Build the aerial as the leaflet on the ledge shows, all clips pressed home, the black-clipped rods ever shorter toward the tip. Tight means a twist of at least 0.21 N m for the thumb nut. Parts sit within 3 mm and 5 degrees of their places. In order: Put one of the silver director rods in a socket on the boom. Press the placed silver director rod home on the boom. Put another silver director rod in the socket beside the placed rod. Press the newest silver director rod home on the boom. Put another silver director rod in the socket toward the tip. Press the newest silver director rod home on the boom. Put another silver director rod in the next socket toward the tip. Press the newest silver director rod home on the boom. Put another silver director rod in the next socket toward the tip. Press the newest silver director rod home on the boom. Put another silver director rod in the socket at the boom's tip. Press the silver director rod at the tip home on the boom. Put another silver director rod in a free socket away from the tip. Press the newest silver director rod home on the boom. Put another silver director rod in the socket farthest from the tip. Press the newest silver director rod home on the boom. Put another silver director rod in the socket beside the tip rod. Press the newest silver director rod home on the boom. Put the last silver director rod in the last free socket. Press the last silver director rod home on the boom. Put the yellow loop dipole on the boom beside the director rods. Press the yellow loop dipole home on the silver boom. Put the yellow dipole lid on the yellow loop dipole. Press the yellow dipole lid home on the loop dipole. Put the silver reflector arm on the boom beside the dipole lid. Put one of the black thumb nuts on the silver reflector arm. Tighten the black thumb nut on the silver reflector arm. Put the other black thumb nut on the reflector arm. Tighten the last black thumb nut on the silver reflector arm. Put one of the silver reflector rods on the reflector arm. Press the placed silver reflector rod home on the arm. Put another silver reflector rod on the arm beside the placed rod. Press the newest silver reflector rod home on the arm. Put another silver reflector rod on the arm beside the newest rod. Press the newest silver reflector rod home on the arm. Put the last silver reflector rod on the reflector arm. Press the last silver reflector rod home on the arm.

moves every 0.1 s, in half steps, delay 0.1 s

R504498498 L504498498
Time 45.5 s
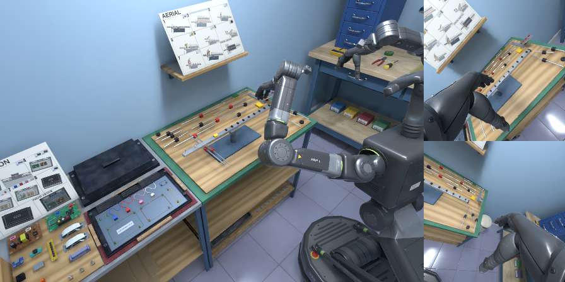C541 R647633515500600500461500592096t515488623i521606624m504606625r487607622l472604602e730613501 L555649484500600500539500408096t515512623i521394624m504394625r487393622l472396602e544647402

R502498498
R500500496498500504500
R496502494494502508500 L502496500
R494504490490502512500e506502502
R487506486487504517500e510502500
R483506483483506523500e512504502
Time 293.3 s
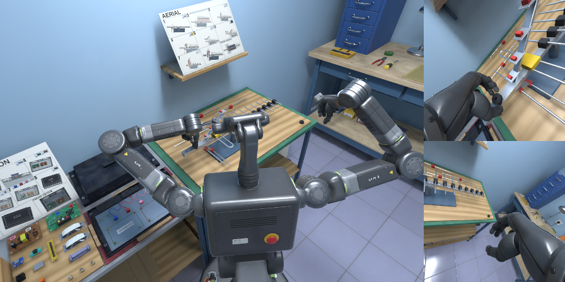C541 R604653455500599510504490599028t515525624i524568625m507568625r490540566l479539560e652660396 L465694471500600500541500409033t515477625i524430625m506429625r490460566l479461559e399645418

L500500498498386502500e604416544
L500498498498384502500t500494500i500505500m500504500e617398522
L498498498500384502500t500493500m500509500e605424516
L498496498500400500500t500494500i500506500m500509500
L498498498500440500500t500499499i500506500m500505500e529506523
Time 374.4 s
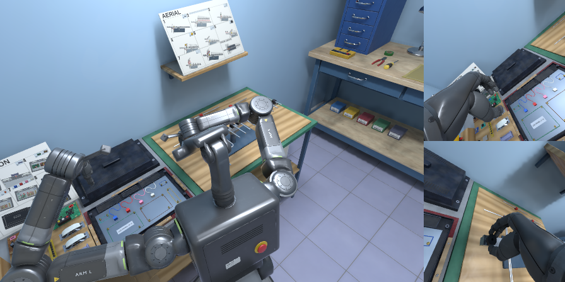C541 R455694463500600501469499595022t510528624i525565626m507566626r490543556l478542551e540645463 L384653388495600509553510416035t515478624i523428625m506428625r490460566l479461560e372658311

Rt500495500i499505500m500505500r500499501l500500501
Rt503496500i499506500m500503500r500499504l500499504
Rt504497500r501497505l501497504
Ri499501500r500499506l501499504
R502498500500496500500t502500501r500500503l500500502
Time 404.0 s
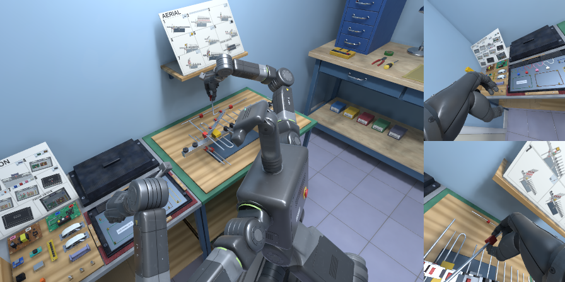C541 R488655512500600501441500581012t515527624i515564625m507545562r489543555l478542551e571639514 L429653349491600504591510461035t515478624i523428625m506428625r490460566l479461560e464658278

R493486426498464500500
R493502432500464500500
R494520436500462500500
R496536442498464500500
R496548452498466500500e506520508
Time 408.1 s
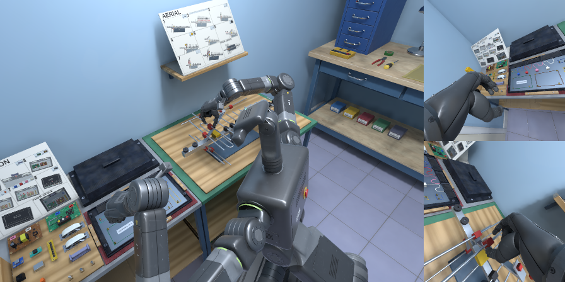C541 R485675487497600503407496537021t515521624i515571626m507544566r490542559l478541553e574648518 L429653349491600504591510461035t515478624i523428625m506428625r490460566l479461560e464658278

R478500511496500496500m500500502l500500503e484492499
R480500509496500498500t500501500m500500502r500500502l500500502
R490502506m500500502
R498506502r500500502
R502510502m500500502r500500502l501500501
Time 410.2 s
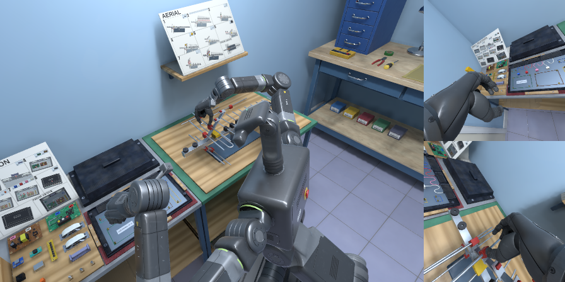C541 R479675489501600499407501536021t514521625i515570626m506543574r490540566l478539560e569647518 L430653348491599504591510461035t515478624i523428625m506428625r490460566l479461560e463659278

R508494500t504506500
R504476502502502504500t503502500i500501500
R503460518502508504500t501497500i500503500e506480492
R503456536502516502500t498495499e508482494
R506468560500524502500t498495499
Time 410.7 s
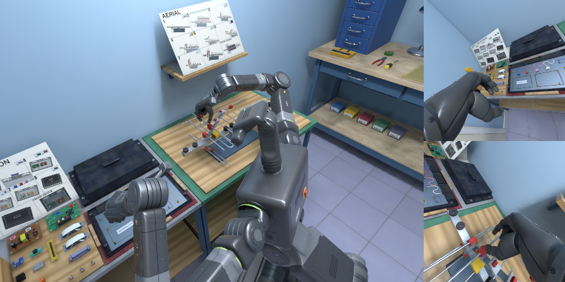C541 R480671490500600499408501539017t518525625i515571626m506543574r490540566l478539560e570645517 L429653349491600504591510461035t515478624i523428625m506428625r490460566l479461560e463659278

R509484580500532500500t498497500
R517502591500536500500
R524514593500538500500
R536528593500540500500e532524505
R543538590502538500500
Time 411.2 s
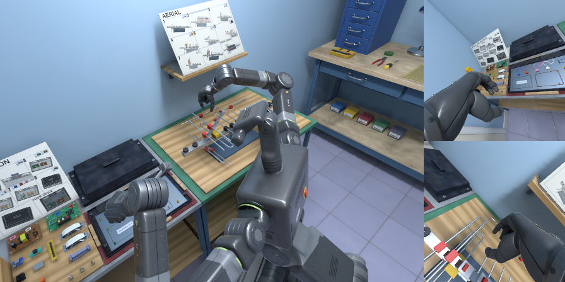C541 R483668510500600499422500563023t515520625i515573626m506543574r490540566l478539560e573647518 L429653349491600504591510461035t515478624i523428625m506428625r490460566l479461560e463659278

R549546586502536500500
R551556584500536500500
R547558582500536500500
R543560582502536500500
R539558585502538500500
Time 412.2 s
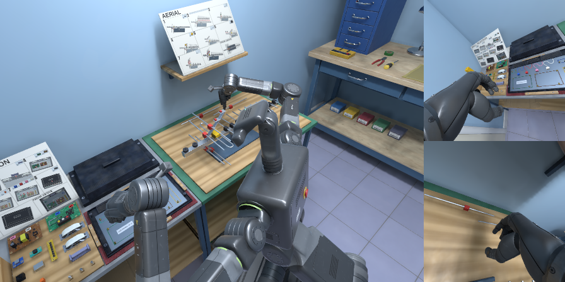C541 R504699560500600499483501599023t515520625i515573626m506543574r490540566l478539560e585663519 L429653349491600504591510461035t515478624i523428625m506428625r490460566l479461560e464658278

R527546591502538500500e472498507
R528542593502538500500e464496507
R525536589502536500500
R523528583500534500500
R521522573500532500500
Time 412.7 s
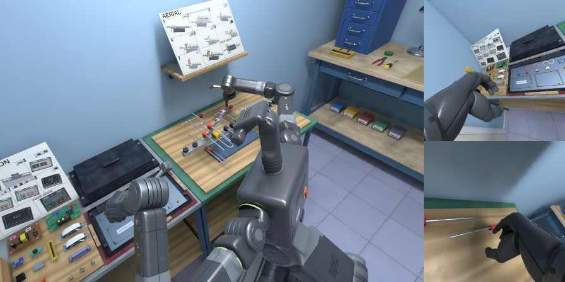C541 R511709582500600499514501599023t515520625i515573626m506543574r490540566l478539560e578662521 L429653349491600504591510461035t515478624i523428625m506428625r490460566l479461560e464658278

R518518561502526500500
R514516550502520500500
R511516538502516500500
R507514524502510500500
R504512512502506500500
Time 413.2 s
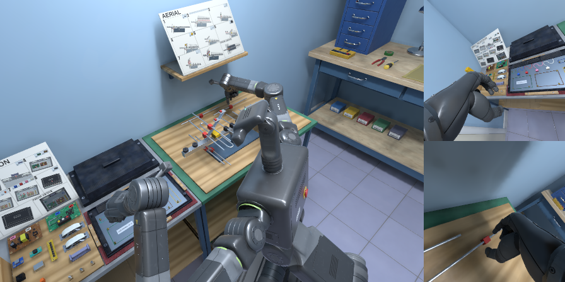C541 R515715598500600499536501593023t515520625i515573626m506543574r490540566l478539560e566663522 L429653349491600504591510461035t515478624i523428625m506428625r490460566l479461560e464659278

hold
R500500498
hold
hold
hold
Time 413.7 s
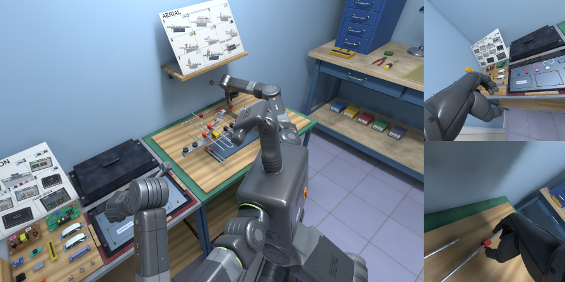C541 R516717599500600500538500592023t515520625i515573626m506543574r490540566l478539560e564664522 L429653349491600504591510461035t515478624i523428625m506428625r490460566l479461560e464659278

hold
R504508498
R506518496
R506524496
R504522498
R502518498
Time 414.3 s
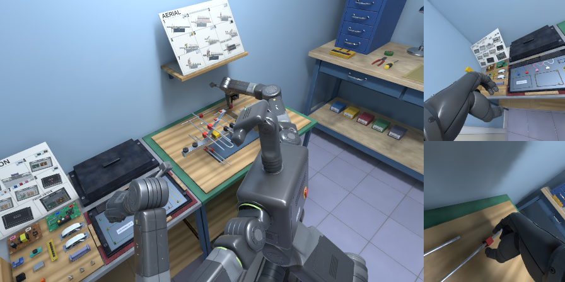C541 R516722599500600500538500592023t515520625i515573626m506543574r490540566l478539560e565665522 L429653349491600504591510461035t515478624i523428625m506428625r490460566l479461560e464659278

R502516498t500504500i500495500e498500500
R502514498t500507500i500493500
R500508500i500493500
R502504498t499506500i500493500
R500500498t500505500i501493500
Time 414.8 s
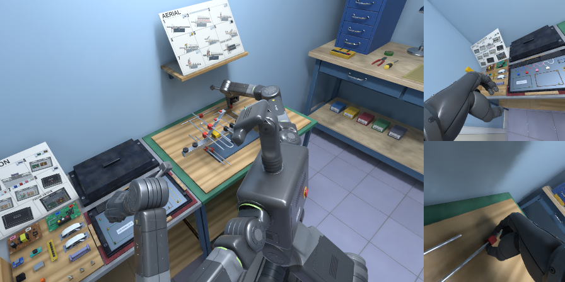C541 R516726599500600500538500592013t515527625i515566626m506543574r490540566l478539560e565666522 L429653349491600504591510461035t515478624i523428625m506428625r490460566l479461560e464658278

Rt500504498i500494498
Rt501509497i501490496m500500498r500500498l501501498
Rt501514496i502486495m500500497r500500497
Rm500500497l501501497
Rm500500497r500500497
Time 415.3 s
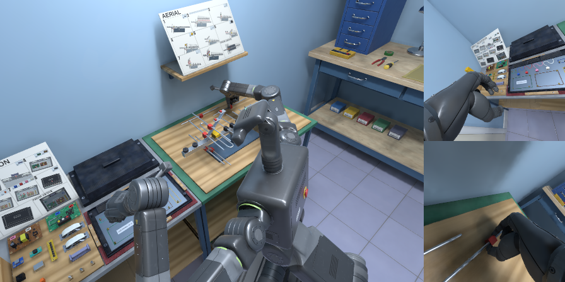C541 R516726599500600500538500592012t515527624i515564625m506544572r490540564l479540558e565666522 L429653349491600504591510461035t515478624i523428625m506428625r490460566l479461560e464658278

R502492498m500500497r500500497l501500498
R502486498t501512497i501490497m500500497r500500497l500500498
R502476496498498500500t501508498i501494498m500500497r500500497l500500498
R502468490498496500500t501507499i501495499m500500497l500500498
R499458482500492500500t501506499m500500497r500501498l500501498
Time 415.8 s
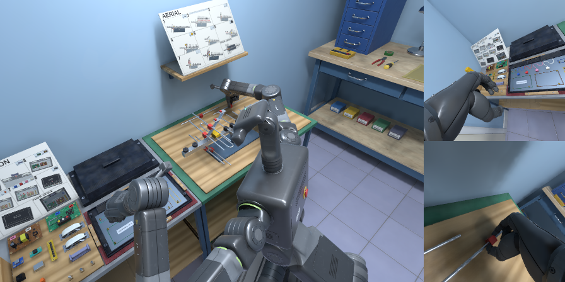C541 R516723599500600499537501593012t515527624i515565625m507544567r490540560l479540554e565665522 L429653349491600504591510461035t515478624i523428625m506428625r490460566l479461560e464658278

R499450472502488502500
R498442460500484500500r500502500
R500440450500478500500
R498434438500472500500t501507498i501492498m500500501
R499430428500468500500t501508498i501491498m500501500r500500499
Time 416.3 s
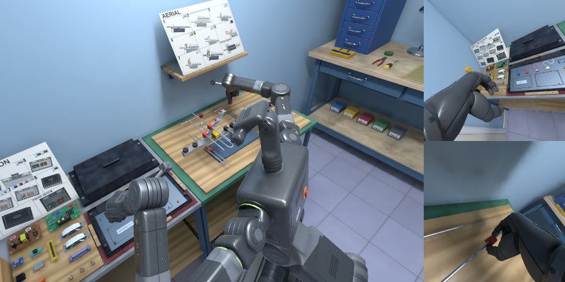C541 R516709589500600500523500597012t515527624i515565626m507544565r490542559l478541553e575663521 L429653349491600504591510461035t515478624i523428625m506428625r490460566l479461560e464658278

R497426420498464500500t501509498i501490498m500501499
R497426416498462500500t501511497i501489497m500501498r500501498l500501499
R495424416498460500500t501512497i502488496
R495422416498460500500t501513497i502486496
R495420416498460500500i502487496m500500499l500500499e524492489
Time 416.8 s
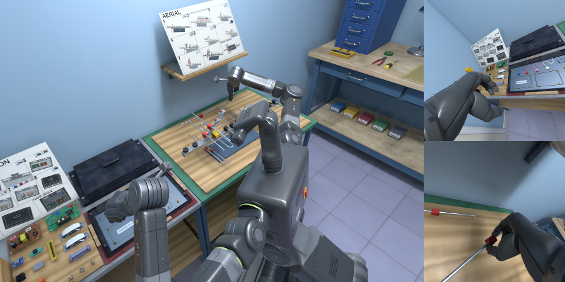C541 R515690568500600500490500599012t515528624i515564625m507545564r490543557l478542552e589664518 L429653349491600504591510461035t515478624i523428625m506428625r490460566l479461560e464658278

R493420416498460500500r500500499
R489418414498462500500
R487422414498464500500
R481424415498464500500
R475428415498464500500
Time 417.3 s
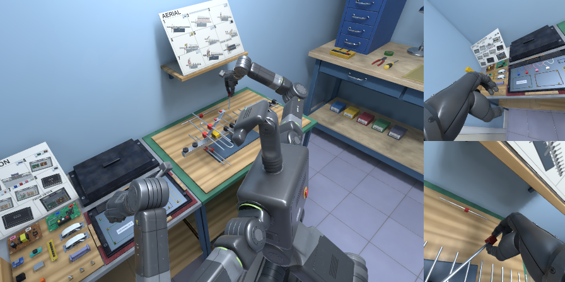C541 R513670546499600500457500590012t515528624i515564625m507545563r490543556l478542551e592661517 L429653349491600504591510461035t515478624i523428625m506428625r490460566l479461560e464658278

R467432411500466500500t501511497i502489497
R462438407500470500500t501513497i502488497e470452497
R456446406498472500500t501512497i502489497e466448495
R454454406498472500500t501510498i501490498e466448493
R450468404498470500500t501511497i501489497e464454493
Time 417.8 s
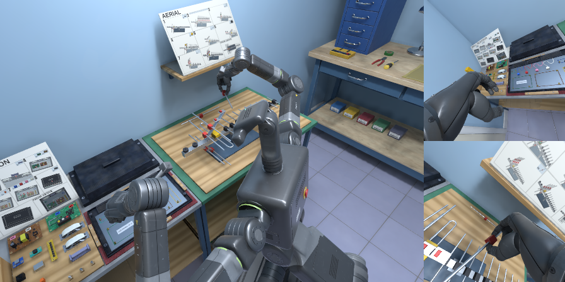C541 R503654522500600499433500574012t515528624i515565625m507545563r490543556l478542551e585651517 L429653349491600504591510461035t515478624i523428625m506428625r490460566l479461560e464659278

R452482404498468500500t501513496i502487496e464462493
R459502410498464500500
R469520421498464500500t501512497i502488497
R480536439498468500500t501513497i502487497
R490544456500474502500i502487496
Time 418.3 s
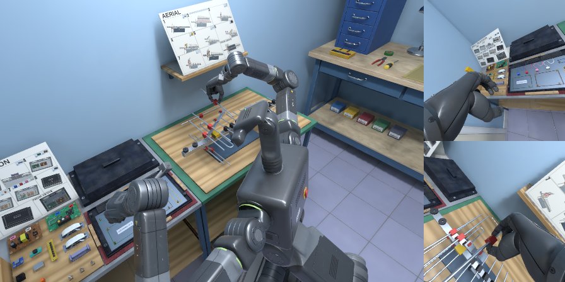C541 R492655497501600499412501548012t515528624i515565626m507545563r490543556l478542551e577643516 L429653349491600504591510461035t515478624i523428625m506428625r490460566l479461560e464658278

R499546472500480502500t501514497i502486496
R501542482498486500500t501513497i501487496
R502532490498492500500t501509498i501492498
R500520496t501507499i501494499m500500501r500500501l501500501
R500508500t501507498m500500502
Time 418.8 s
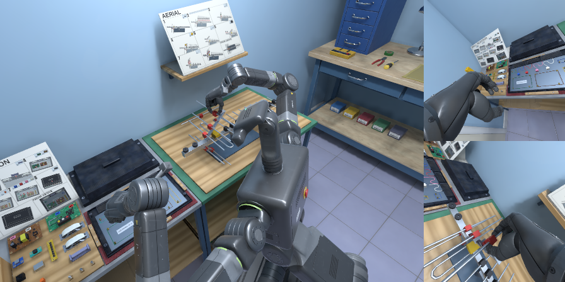C541 R492665493500600498407501538012t515527625i515565626m507545563r490543556l478542551e579648517 L429653349491600504591510461035t515478624i523428625m506428625r490460566l479461560e464658278

R502504500r500499502l501499502
Rm500500502
hold
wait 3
R500498502
hold
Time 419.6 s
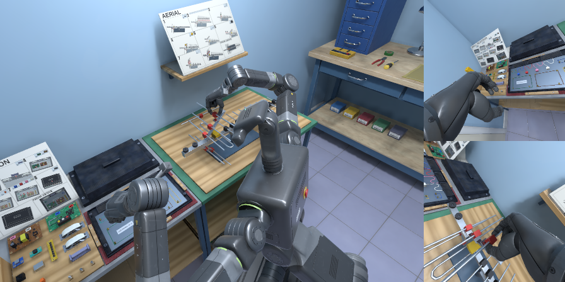C541 R492665493500600498408501538012t516528624i515565626m507545565r490542558l479541553e579649517 L429653349491600504591510461035t515478624i523428625m506428625r490460566l479461560e464658278

hold
hold
R502508500502498504500
R504514498502498508500
R504514498
R502510500
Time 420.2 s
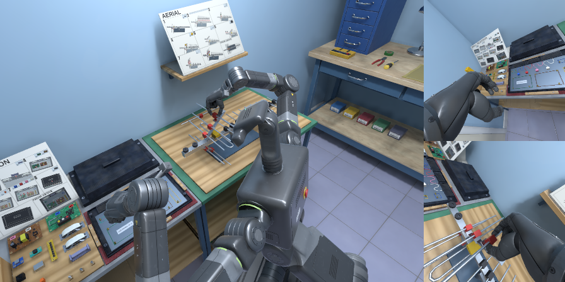C541 R492668493497600499407497537012t516528624i515565626m507545565r490542558l479541553e581651518 L429653349491600504591510461035t515478624i523428625m506428625r490460566l479461560e464658278

R500508500
R500508500
R502506500
R502506500
hold
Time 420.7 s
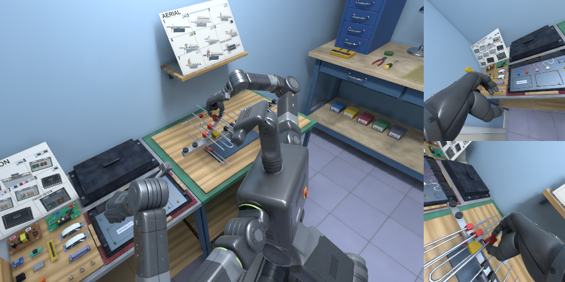C541 R492670493497600499407497537012t516528624i515565626m507545565r490542558l479541553e581652518 L429653349491600504591510461035t515478624i523428625m506428625r490460566l479461560e464658278

R500504502
hold
hold
hold
R500500500t500503500i500496499
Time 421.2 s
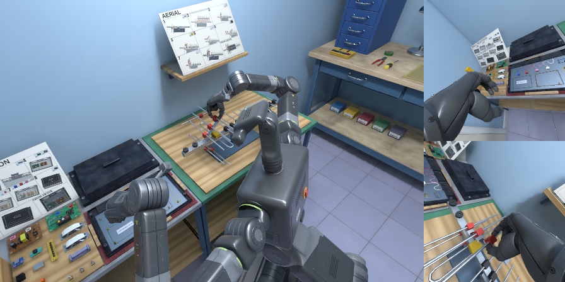C541 R492671493497600499407497537012t516527624i515565626m507545565r490542558l479541553e582653518 L429653349491600504591510461035t515478624i523428625m506428625r490460566l479461560e464658278

Rt501500500i500499500
Rt500499500i500501500
R502496500t500499500i500502500
R502488500t500498500i500503500e504488496
R500478500t500497500i500503500e500486496
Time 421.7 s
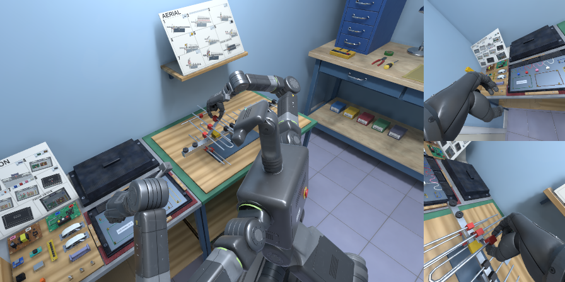C541 R492671493497600499407497537015t516526624i515566626m507545565r490542558l479541553e582653518 L429653349491600504591510461035t515478624i523428625m506428625r490460566l479461560e464658278

R498476500t500495500i500507500m500499503r500500502l500500502
R494480502t500499500i500502499m500499505r500500503l500500503
R486486507502500498500t499501500m500500506r500500504l500499503
R480494509502500496500m500500505l500500503
R478500507502500496500i500499500l500500502
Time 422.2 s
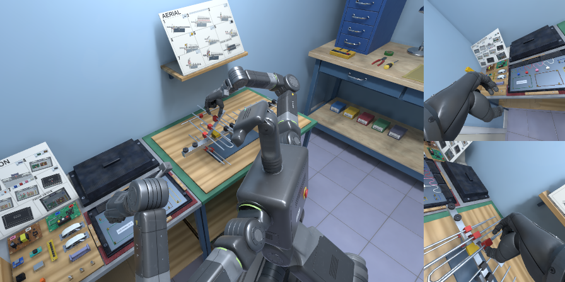C541 R491666493497600500407498537020t516523624i515571625m507544570r490542561l478540556e580649517 L429653349491600504591510461035t515478624i523428625m506428625r490460566l479461560e463659278

R480502507500500496500r499500502l500500502
R488504504m499500501
R496506502
R500510500r500499501l501499501
R500514500
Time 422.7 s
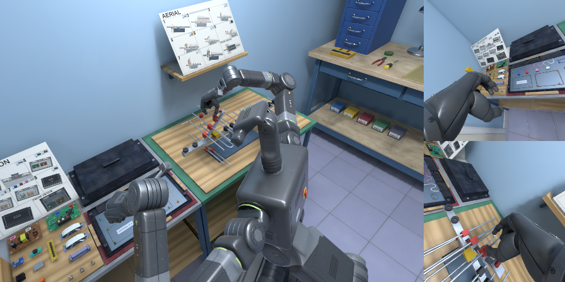C541 R486667495500600500407500537018t515524624i515570625m506544574r489542564l478540558e576647517 L429653349491600504591510461035t515478624i523428625m506428625r490460566l479461560e463659278

R500520502
R498526502r500499501
R498532502
R498538500
R500538506t502500501
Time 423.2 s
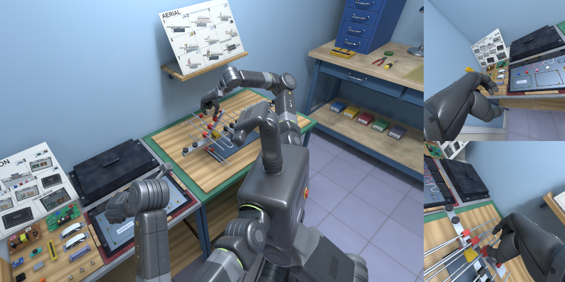C541 R486667494500600500407500537018t513524624i515570625m506544574r490540566l479539559e575648518 L430653348491599504591510461035t515478624i523428625m506428625r490460566l479461560e463659278

R502538512
R497538514t504499502
R490538510
R490538508t502499502
hold
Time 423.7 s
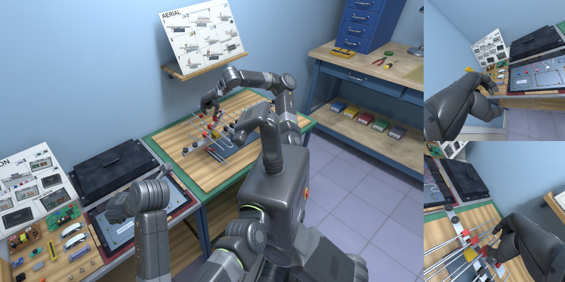C541 R486667495500600499407501537020t514522624i515570625m506544574r490540566l479539559e575648518 L430653348491599504591510461035t515478624i523428625m506428625r490460566l479461560e463659278

Rt503503501
hold
R500536504t503505500
R506526502t503506500
R510512498t503506500
R508494498t503505500e512496498
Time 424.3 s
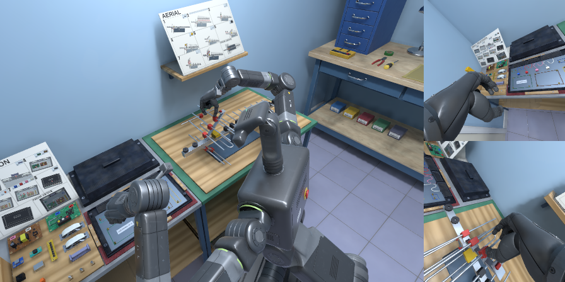C541 R486667495502600499407502537020t515522625i515570625m506544574r490540566l479539559e574648518 L430653348491599504591510461035t515478624i523428625m506428625r490460566l479461560e463659278

R504476500e508484494
R502460500t501500500e500482494
R502456498t498498500e494482494
R500460498t498497500
R500468500
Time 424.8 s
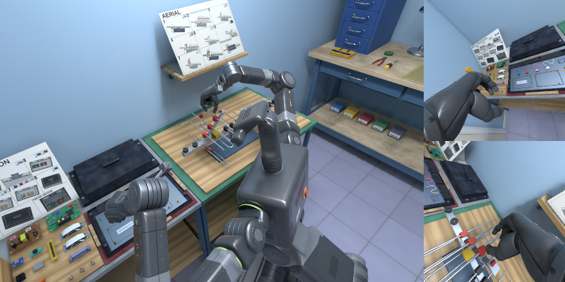C541 R487661494500600500407500537016t517526625i515570625m506544574r490540566l479539559e575644516 L429653349491600504591510461035t515478624i523428625m506428625r490460566l479461560e464658278

R500482502
R502494500
hold
hold
hold
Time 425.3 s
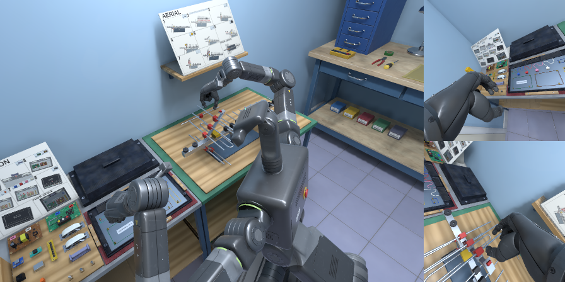C541 R487657494500600500407500537018t515524625i515570625m506544574r490540566l479539559e574643516 L429653349491600504591510461035t515478624i523428625m506428625r490460566l479461560e464658278

hold
R500500502
hold
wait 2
B499497505
B494488519
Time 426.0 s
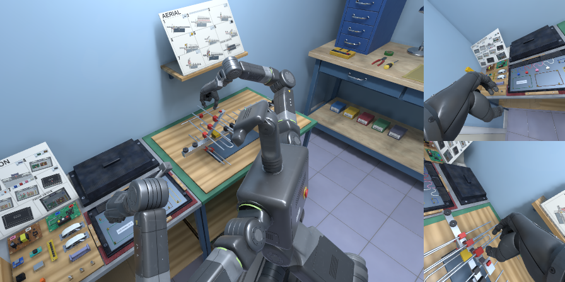C541 R486657495500600500407500537018t515524625i515570625m506544574r490540566l479539559e574643516 L429653349491600504591510461035t515478624i523428625m506428625r490460566l479461560e464658278

B489475538
B486466552
R512500508 B485463555
B486467548
B490477534
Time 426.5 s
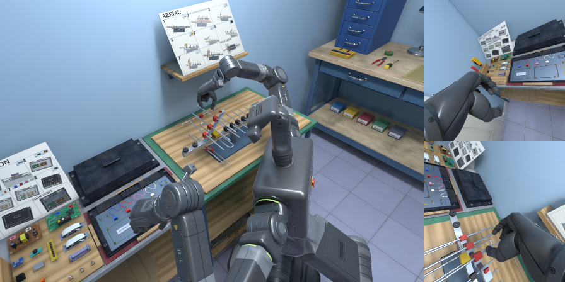C541 R483657494500600500403500522018t515524625i515570625m506544574r490540566l479539559e567643527 L449652341490599503596510475035t515478624i523428625m506428625r490460566l479461560e489658276

B496491516
hold
hold
hold
hold
